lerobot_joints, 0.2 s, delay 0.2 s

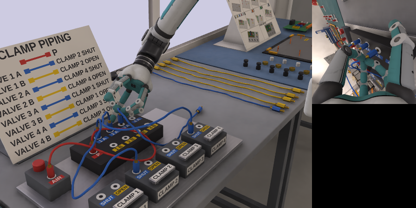R joints -4 63 80 62 64 109, 634 240 95, -13 79 -60, -87 -38 -31, 1, tips 0 -8 133, 89 -29 145, 5 8 132, -6 7 132, -89 -29 145. Torso joints 802. Base. Camera -2 843 558, 57 -69 -45, -77 -64 -1
{"j1.pos": -3.9, "j2.pos": 62.7, "j3.pos": 80.2, "j4.pos": 62.0, "j5.pos": 64.4, "j6.pos": 108.6, "grip.pos": 1, "thumb_x.pos": 0.0, "thumb_y.pos": -7.9, "thumb_z.pos": 132.8, "index_x.pos": 89.1, "index_y.pos": -29.1, "index_z.pos": 145.0, "middle_x.pos": 4.9, "middle_y.pos": 7.7, "middle_z.pos": 132.3, "ring_x.pos": -5.8, "ring_y.pos": 6.7, "ring_z.pos": 132.5, "little_x.pos": -88.8, "little_y.pos": -29.0, "little_z.pos": 145.4, "t1.pos": 801.5, "forward.pos": 0.0, "left.pos": 0.0, "turn_left.pos": 0.0}

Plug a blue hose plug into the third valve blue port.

{"j1.pos": -3.9, "j2.pos": 62.6, "j3.pos": 80.0, "j4.pos": 60.9, "j5.pos": 63.5, "j6.pos": 108.5, "grip.pos": 0, "thumb_x.pos": 0.0, "thumb_y.pos": -3.8, "thumb_z.pos": 129.7, "index_x.pos": 95.1, "index_y.pos": -31.1, "index_z.pos": 142.0, "middle_x.pos": 2.7, "middle_y.pos": 3.8, "middle_z.pos": 130.3, "ring_x.pos": -2.9, "ring_y.pos": 3.7, "ring_z.pos": 130.5, "little_x.pos": -94.8, "little_y.pos": -31.0, "little_z.pos": 142.4, "t1.pos": 801.4, "forward.pos": 0.0, "left.pos": 0.1, "turn_left.pos": 0.0}
